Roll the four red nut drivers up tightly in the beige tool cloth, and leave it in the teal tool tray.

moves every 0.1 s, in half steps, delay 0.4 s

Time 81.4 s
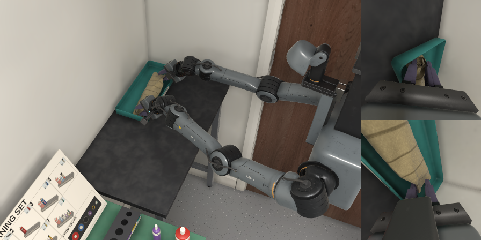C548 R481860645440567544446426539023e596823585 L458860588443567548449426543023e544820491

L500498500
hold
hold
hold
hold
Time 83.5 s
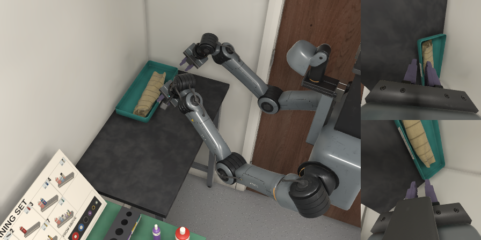C548 R510829627458585531431448550023e599834579 L486829570460585534434448555023e551832491

hold
hold
hold
hold
hold
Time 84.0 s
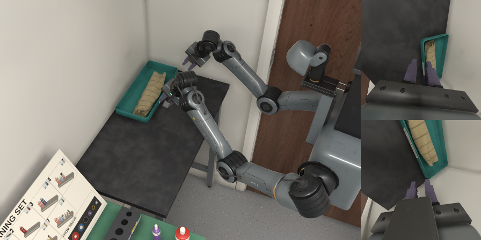C548 R511828626459586529430450551023e598834578 L487828569461586533434449555023e552832491

hold
hold
hold
hold
hold
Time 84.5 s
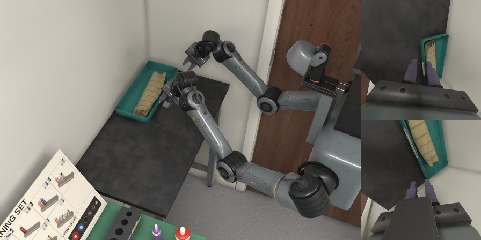C548 R511828626459586529430450551023e598834578 L487828569461586533434450555023e552832491

hold
hold
hold
hold
hold
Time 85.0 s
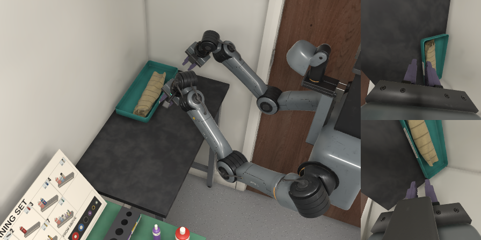C548 R511828626459586529430450551023e598834578 L487828569461586533434450555023e552832491

done
